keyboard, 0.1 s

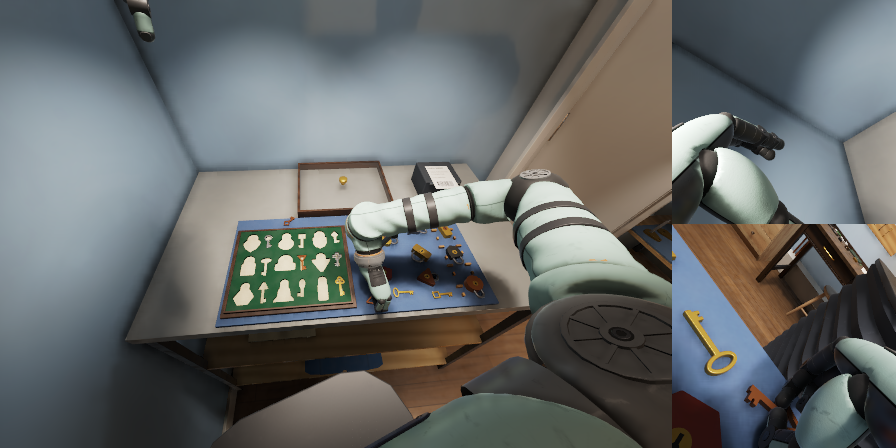R 112 555 242, 0 100 0, 28 0 -96, 0, tips 15 30 90, 16 44 92, 5 36 62. L -194 49 320, -18 98 7, 47 15 -87, 81, tips 13 10 103, 18 -89 104, 3 -90 105. Base. Head -22 45. Camera 564, 2 76 66, 100 -3 0

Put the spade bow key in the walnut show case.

-
